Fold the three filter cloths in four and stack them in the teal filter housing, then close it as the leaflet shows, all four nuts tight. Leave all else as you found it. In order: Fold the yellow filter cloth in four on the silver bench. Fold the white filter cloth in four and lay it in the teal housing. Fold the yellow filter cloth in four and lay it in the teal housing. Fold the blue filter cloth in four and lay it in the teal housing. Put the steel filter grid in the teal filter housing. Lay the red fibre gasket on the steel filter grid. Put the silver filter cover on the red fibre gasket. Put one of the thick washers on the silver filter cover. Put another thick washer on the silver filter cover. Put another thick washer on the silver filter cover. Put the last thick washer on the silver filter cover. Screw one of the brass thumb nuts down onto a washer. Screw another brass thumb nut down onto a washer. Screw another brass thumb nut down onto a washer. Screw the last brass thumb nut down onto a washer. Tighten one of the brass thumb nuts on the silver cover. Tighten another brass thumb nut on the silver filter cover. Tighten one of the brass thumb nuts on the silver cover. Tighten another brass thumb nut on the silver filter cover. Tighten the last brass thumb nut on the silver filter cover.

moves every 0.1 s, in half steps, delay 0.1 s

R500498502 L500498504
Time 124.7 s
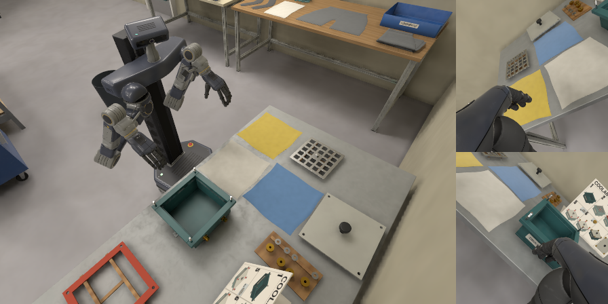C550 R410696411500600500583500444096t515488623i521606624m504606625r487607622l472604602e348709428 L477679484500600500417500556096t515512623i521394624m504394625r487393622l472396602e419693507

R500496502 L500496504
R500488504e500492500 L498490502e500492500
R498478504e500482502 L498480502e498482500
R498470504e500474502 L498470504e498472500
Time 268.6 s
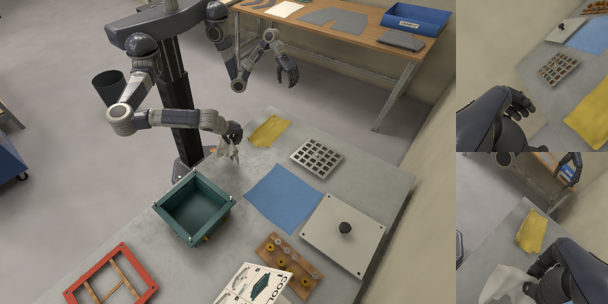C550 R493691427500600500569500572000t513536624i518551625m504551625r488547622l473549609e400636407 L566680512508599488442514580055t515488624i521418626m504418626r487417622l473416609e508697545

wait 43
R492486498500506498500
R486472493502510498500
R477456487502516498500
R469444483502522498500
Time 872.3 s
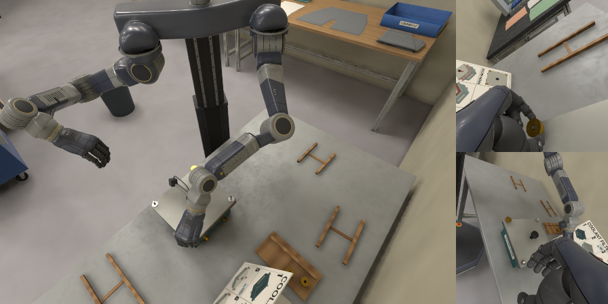C550 R382650375499600500600501494040t515519624i521574626m504574625r487575622l472576609e359627443 L456699324500600500548500588013t516473624i515433625m507456569r490460562l479460556e534642392

Lt495487497i504513496
Lt495486497i505513496
Lt496485498i505514497
Lt498484498i504514497
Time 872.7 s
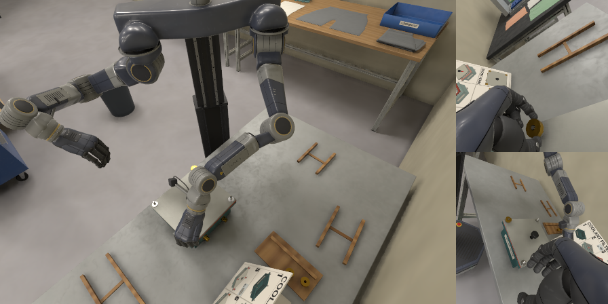C550 R382650376499600500600501494040t515519624i521574626m504574625r487575622l472576609e359627443 L456699324500600500548500588012t509472624i520434625m507456570r490460563l479460557e534642392

Lt500484498i502514497
Lt501485498i499513497
Lt496499500i503501500
Lt495502500i504498500
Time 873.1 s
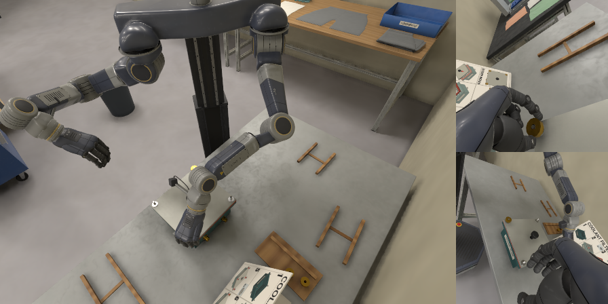C550 R382650376499600500600501494040t515519624i521574626m504574625r487575622l472576609e359627443 L456699324500600500548500588004t501466624i529439625m507456570r490460563l479460557e534642392

Lt496503500i504497500
Lt501505500i499494500
Lt509508500i492492500
Lt515509500i486492500
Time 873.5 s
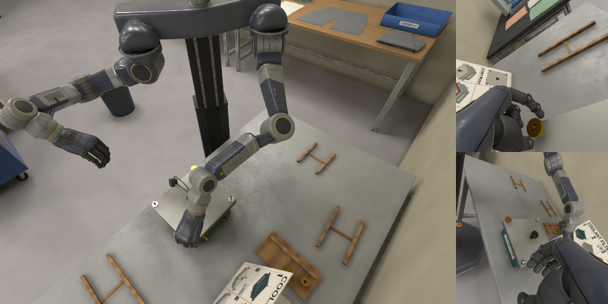C550 R382650375499600500600501494040t515519624i521574626m504574625r487575622l472576609e359627443 L456700324500600500548500588008t497469624i532436625m507456570r490460563l479460557e534642392

Lt515506500i486495500
Lt510500499i491501499
Lt505492499i497508499
Lt502487498i500514498
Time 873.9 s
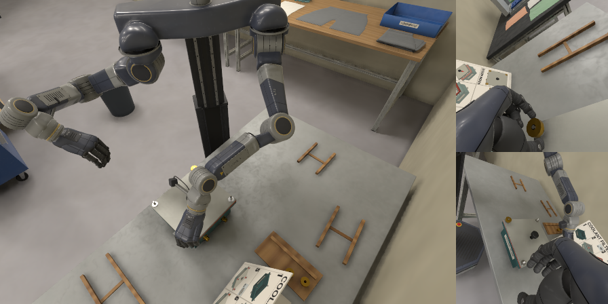C550 R382650376499600500600501494040t515519624i521574626m504574625r487575622l472576609e359627444 L456699324500600500548500588019t514477624i516429625m507456570r490460563l479460557e534642392

Lt498488498i501513498
Li502512497
Lt497489497i504511497
Lt496488497i504512497
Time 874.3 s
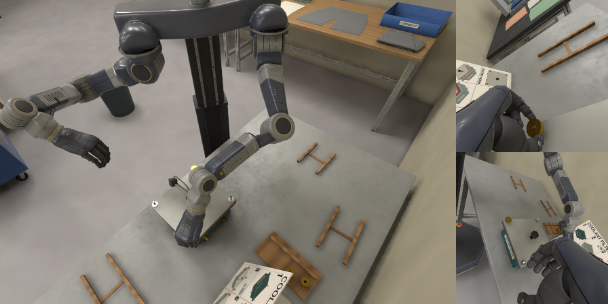C550 R382650375499600500600501494040t515519624i521574626m504574625r487575622l472576609e359627443 L456699324500600500548500588012t515472624i515434625m507456570r490460563l479460557e534642392

Lt496487498i505512497
Lt496486498i504513497
Lt497485498i504513497
Lt498485498i502514497
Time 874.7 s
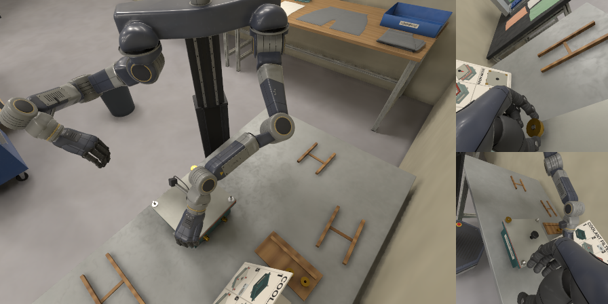C550 R382650376499600500600501494040t515519624i521574626m504574625r487575622l472576609e359627443 L456699324500600500548500588010t508471624i522436626m507456570r490460563l479460557e534642392

Lt500485498
Lt496497500i504502500
Lt495500500i505499500
Lt494502499i505498499
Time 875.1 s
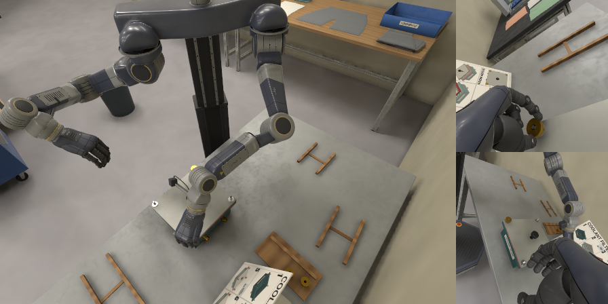C550 R382650376499600500600501494040t515519624i521574626m504574625r487575622l472576609e359627443 L456699324500600500548500588004t501467625i528439626m507456570r490460563l479460557e534642392

Lt498504499i501496499
Lt505507500i495493500
Lt513509500i488491500
Lt516507500i485493500
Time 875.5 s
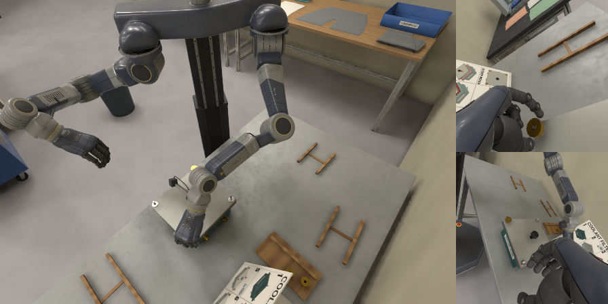C550 R382650375499600500600501494040t515519624i521574626m504574625r487575622l472576609e359627443 L456700324500600500548500588010t498471624i531435625m507456570r490460563l479460557e534642392

Lt512502500i488498500
Lt506495499i494506499
Lt503488498i499512498
Lt502486497i502514497
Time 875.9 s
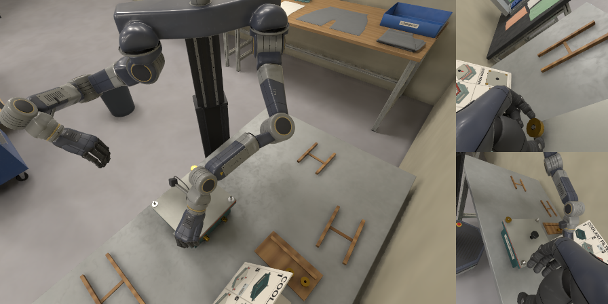C550 R382650375499600500600501494040t515519624i521574626m504574625r487575622l472576609e359627443 L456699324500600500548500588017t514475624i515430625m507456570r490460563l479460557e534642392

Lt498489498i502512498
Li503511498
Lt497489497i504512497
Lt496488497i505512497
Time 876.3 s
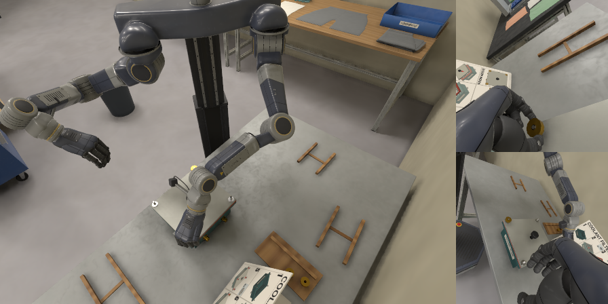C550 R382650376499600500600501494040t515519624i521574626m504574625r487575622l472576609e359627443 L456699324500600500548500588012t514472624i516434625m507456570r490460563l479460557e534642392

Lt495487498i505513497
Lt495486498i504513497
Lt496485498i503514497
Lt497484498i501514497
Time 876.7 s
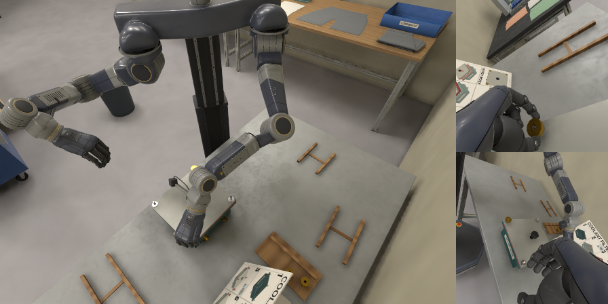C550 R382650376499600500600501494040t515519624i521574626m504574625r487575622l472576609e359627443 L456699324500600500548500588009t507470625i524436626m507456570r490460563l479460557e534642392

hold
Lt494498499i504501500
Lt492500499i505498500
Lt494502499i504497499
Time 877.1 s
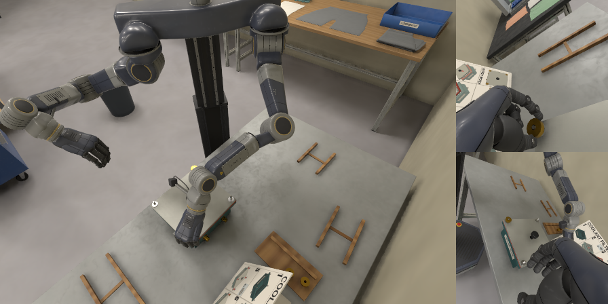C550 R382650376499600500600501494040t515519624i521574626m504574625r487575622l472576609e359627443 L456699324500600500548500588006t502468625i529439626m507456570r490460563l479460557e534642392

Lt501505499i498494499
Lt510508500i490492500
Lt516508500i485493500
Lt515504500i487497500
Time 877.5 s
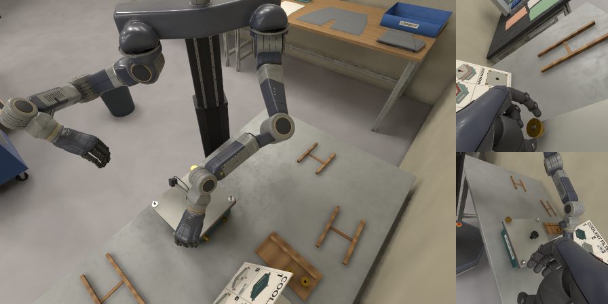C550 R382650375499600500600501494040t515519624i521574626m504574625r487575622l472576609e359627443 L456699324500600500548500588015t503474624i525431625m507456570r490460563l479460557e534642392

Lt509498499i493503499
Lt504491498i498509499
Lt501487498i500513498
Lt498488498i501513498
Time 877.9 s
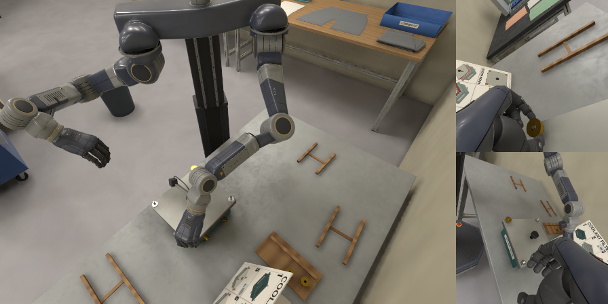C550 R382650375499600500600501494040t515519624i521574626m504574625r487575622l472576609e359627444 L456700324500600500548500588014t515473623i515432625m507456570r490460563l479460557e534642392

Li502512497
Lt497488497i504512497
Lt496488497i505513497
Lt495486497i506513496
Lt494485497i505514496
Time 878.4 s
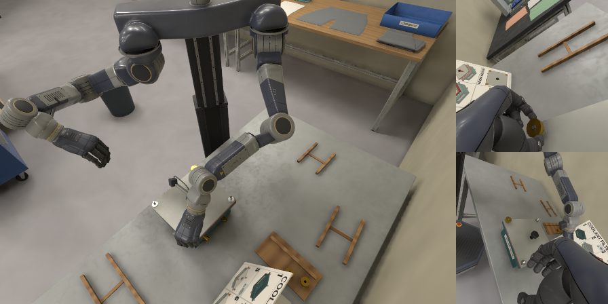C550 R382650376499600500600501494040t515519624i521574626m504574625r487575622l472576609e359627443 L456699324500600500548500588013t514472624i518433626m507456570r490460563l479460557e534642392

Lt494484498i503513497
Li502513497
Lt495484497
Lt489495498i504501500
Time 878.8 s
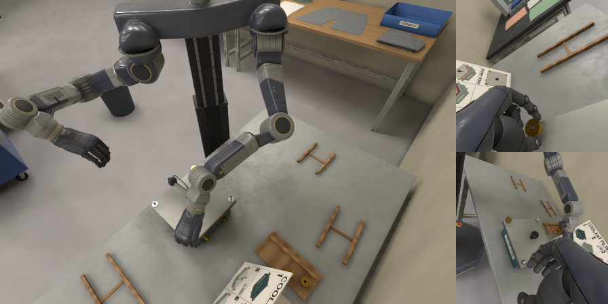C550 R382650376499600500600501494040t515519624i521574626m504574625r487575622l472576609e359627443 L455699325500600500548500588009t510471625i525438625m507456570r490460563l479460557e533642392

Lt488498498i505496501
Lt488499498i505494501
Lt498503499i501494500
Lt507507500i494492500
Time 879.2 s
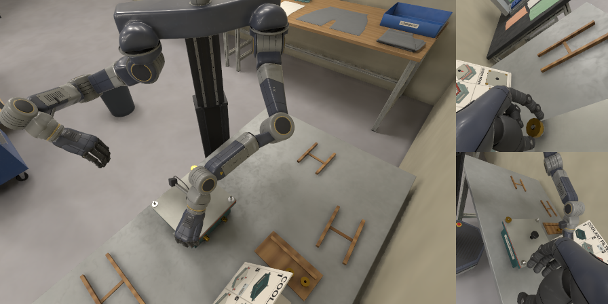C550 R382650375499600500600501494040t515519624i521574626m504574625r487575622l472576609e359627443 L456700324500600500548500588006t497468624i532438625m507456570r490460563l479460557e534642392

L500496506t514508500i487492500
Lt516507500i485494500
Lt511501500i490500500
Lt505494499i495507499
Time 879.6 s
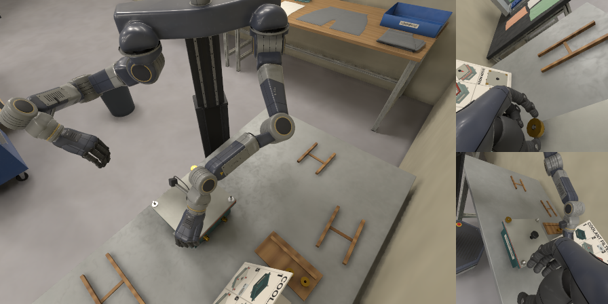C550 R382650376499600500600501494040t515519624i521574626m504574625r487575622l472576609e359627444 L456699324500600500548500588018t510476624i520429625m507456570r490460563l479460557e534642392

Lt502487498i500513498
Lt501487498i501513498
Lt498489498i502512498
Lt497489497i503512497
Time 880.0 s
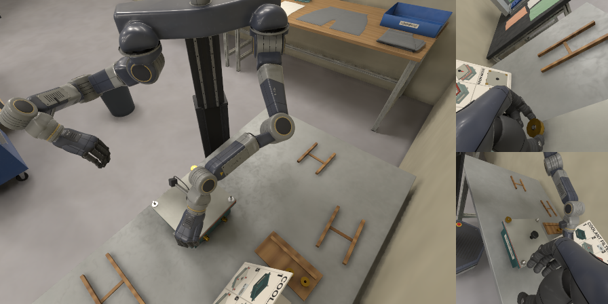C550 R382650375499600500600501494040t515519624i521574626m504574625r487575622l472576609e359627443 L456699324500600500548500588013t515472624i515433625m507456570r490460563l479460557e534642392

Lt496488497i504512496
Lt495487497i505513496
Lt494486497i505513496
Lt494485498i504514497
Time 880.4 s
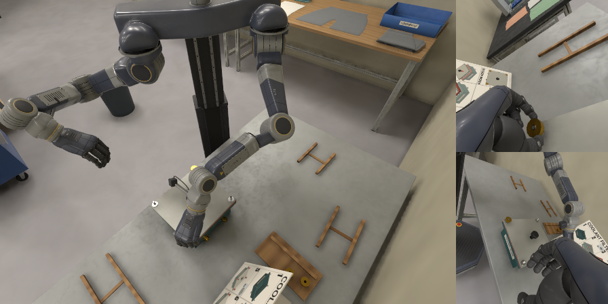C550 R382650376499600500600501494040t515519624i521574626m504574625r487575622l472576609e359627443 L456699324500600500548500588012t512472624i520435625m507456570r490460563l479460557e534642392

Lt495485497i503513497
Lt495484497
Li500511497
Lt490498499i504497501
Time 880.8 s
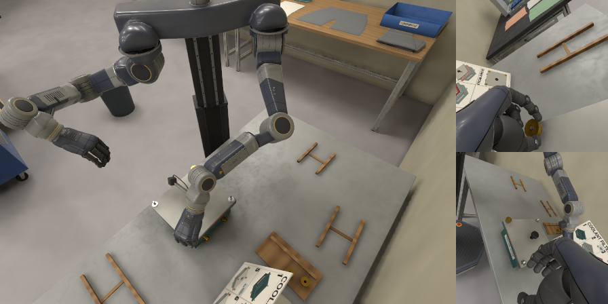C550 R382650376499600500600501494040t515519624i521574626m504574625r487575622l472576609e359627443 L455699325500600500548500588006t509470625i527442624m507456570r490460563l479460557e533642392

Lt489501499i506493501
Lt491502499i504492501
Lt502505499i497493500
L500496504t510507499i489492500
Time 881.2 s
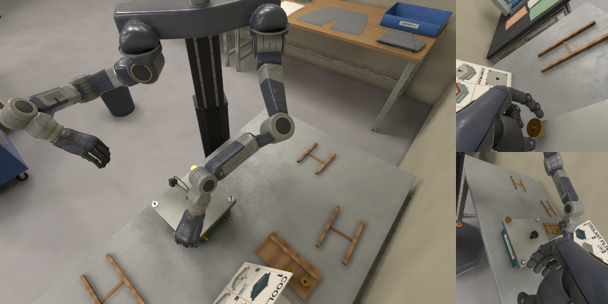C550 R382650375499600500600501494040t515519624i521574626m504574625r487575622l472576609e359627443 L456700324500600500548500588010t499471624i531436625m507456570r490460563l479460557e533642392

Lt514506500i485494500
Lt512503500i488498500
Lt507496499i494504499
Lt503489498i499511498
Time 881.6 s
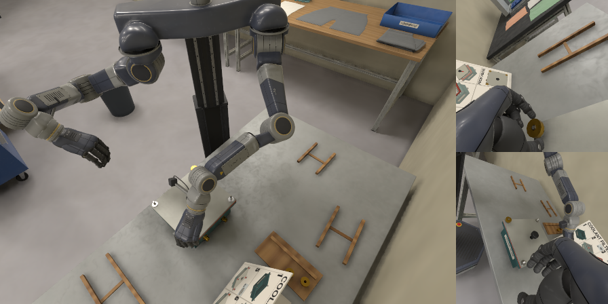C550 R382650376499600500600501494040t515519624i521574626m504574625r487575622l472576609e359627444 L456699324500600500548500588019t514477624i516429625m507456570r490460563l479460557e534642392

Lt501486498i501514498
L502498502t498489498i502512498
hold
Lt498489497i503511497
Lt497488497i503512497
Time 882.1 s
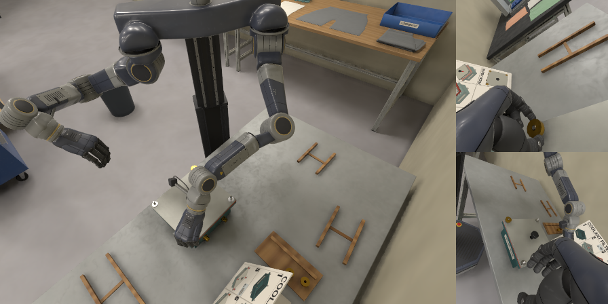C550 R382650376499600500600501494040t515519624i521574626m504574625r487575622l472576609e359627443 L456699324500600500548500588013t514472624i515433625m507456570r490460563l479460557e534642392

hold
Lt496488497i503512497
Lt496487497i503512496
Li503513496
L504500502500500500500t497487497
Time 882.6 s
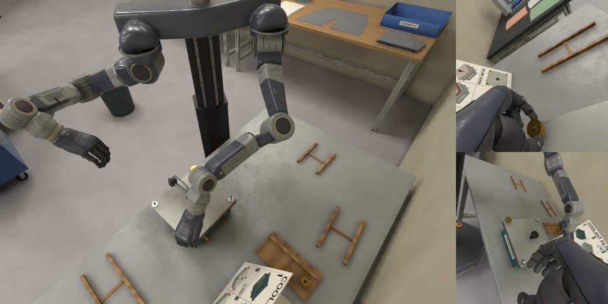C550 R382650376499600500600501494040t515519624i521574626m504574625r487575622l472576609e359627443 L456699324500600500548500588012t513472624i519434625m507456570r490460563l479460557e533642392

Lt495501500i502498501
Lt494504500i502495501
Lt495505500i502494500
L504498500t499503500i499495500
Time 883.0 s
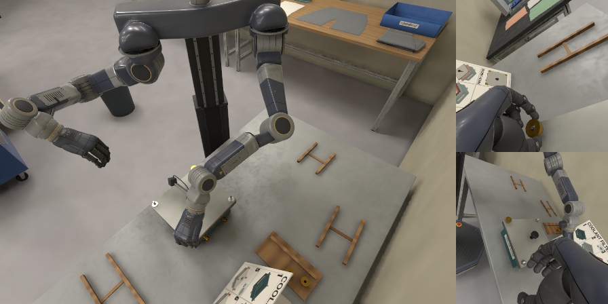C550 R382650376499600500600501494040t515519624i521574626m504574625r487575622l472576609e359627443 L456699324500600500548500588014t509473624i522434626m507456570r490460563l479460557e533642392

Lt504503500i496497500
Lt507502500i493498500
Lt507501500i493499500
Lt505497499i496503499
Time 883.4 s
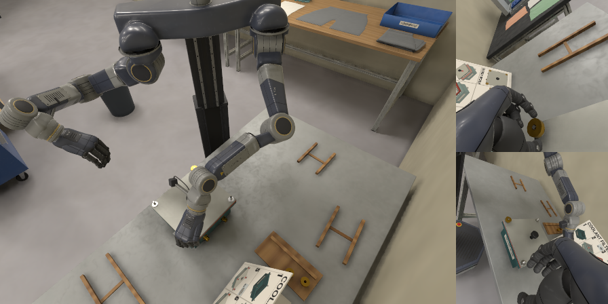C550 R382650375499600500600501494040t515519624i521574626m504574625r487575622l472576609e359627443 L456699324500600500548500588020t510477624i519428626m507456570r490460563l479460557e534642392

Lt503491499i500509499
Lt501486498i501514498
Lt498488498i502513498
hold
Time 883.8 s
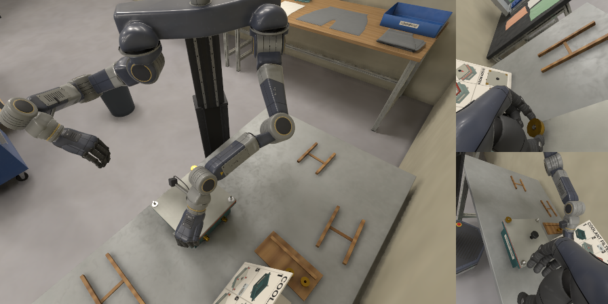C550 R382650375499600500600501494040t515519624i521574626m504574625r487575622l472576609e359627443 L456699324500600500548500588013t515472624i515433625m507456570r490460563l479460557e534642392

hold
Lt498489497
Li502512497
Li503512497
Lt497489497
hold
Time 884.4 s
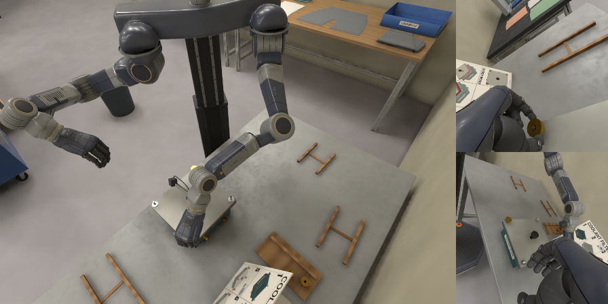C550 R382650376499600500600501494040t515519624i521574626m504574625r487575622l472576609e359627443 L456699324500600500548500588012t514472624i517433626m507456570r490460563l479460557e534642392

hold
Lt499489498i501511497
Lt498494498i501506498
Lt497502499i502498499
Lt496505500i502495500
Lt497505500i501496500
Lt500503500i498497500
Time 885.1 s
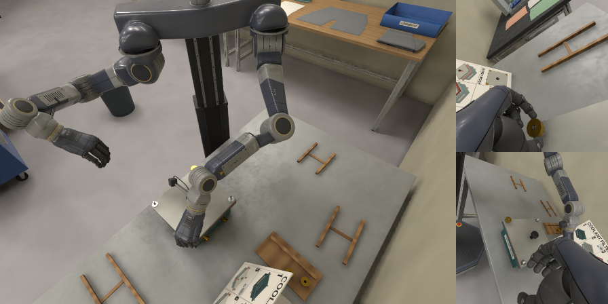C550 R382650375499600500600501494040t515519624i521574626m504574625r487575622l472576609e359627443 L456699324500600500548500588017t512475624i519430625m507456570r490460563l479460557e534642392

Lt503502500i497499500
Lt504501500i497500500
Lt499500500i501500500
Lt500500501i500501500m500500503r500500502l500500501
Lt501500500i499500500m499500504l500500502
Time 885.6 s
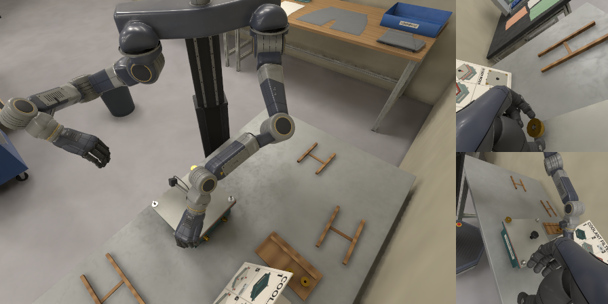C550 R382650376499600500600501494040t515519624i521574626m504574625r487575622l472576609e359627444 L456699324500600500548500588021t514478624i516428625m507456570r490460563l479460557e534642392

Lt502500500r500500502
Lr500500502
L504498502m500500501l500501501
L506498502
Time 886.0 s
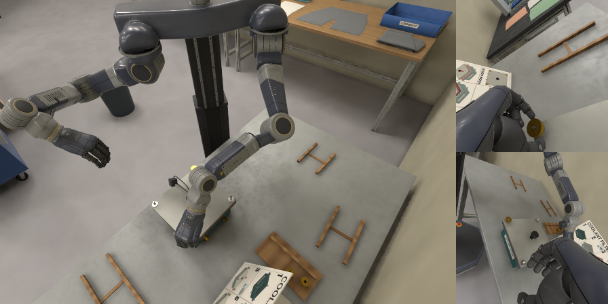C550 R382650375499600500600501494040t515519624i521574626m504574625r487575622l472576609e359627443 L456699324500600500548500588021t515478624i515428625m506457574r490460566l478460559e534642392

L506498502
hold
Ll501500500
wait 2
Lt500496500i499504500
hold
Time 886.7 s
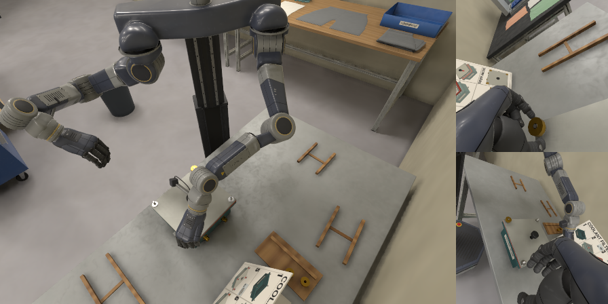C550 R382650375499600500600501494040t515519624i521574626m504574625r487575622l472576609e359627443 L457699324500600500548500588021t515478624i515428625m506457574r490460566l479461560e534642392

Lt500496500i500505500
Lt500496500i500505500
Li500505500
Lt500499500i500503500
Lt502481494i504520493m500500498r500500498l500500499
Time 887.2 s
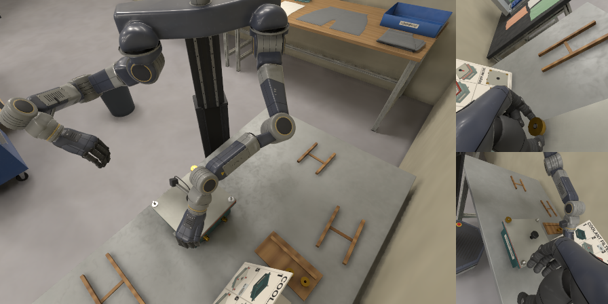C550 R382650375499600500600501494040t515519624i521574626m504574625r487575622l472576609e359627443 L457699324500600500548500588014t515473624i515433626m506457574r490460566l479461559e534642392

Lt504466486i507535484m500500497r500500497l500500497
Lt505458479i508542477m500500497
L502498504i508540478m500500497r500500497l501500497
Lt505458479i509541477m500500497r500500497
Li509542477m500500497l501499498
